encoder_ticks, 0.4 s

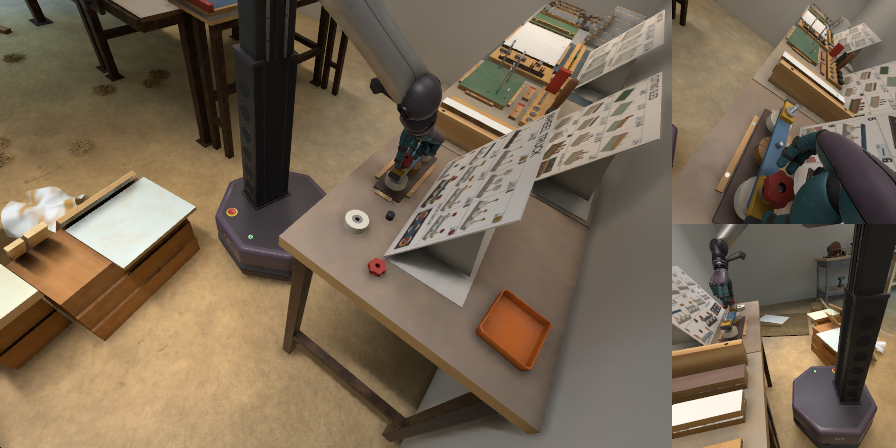R joints 47 90 52 87 -39 43 -93, 487 24 923, 0 -2 -100, -13 99 -1, 50, tips 15 14 124, 24 80 125, 7 79 126, -10 41 65, -22 40 58. Torso joints 929. Base. Camera 794 -558 1412, -39 49 -78, 62 76 17
2581,3067,2640,3034,1608,2535,995,50,15,14,124,24,80,125,7,79,126,-10,41,65,-22,40,58,929,0,0,2048

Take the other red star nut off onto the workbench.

2487,2902,2402,3278,1823,1886,1461,50,16,14,124,23,80,125,7,79,126,-10,41,65,-21,40,59,929,0,0,2048
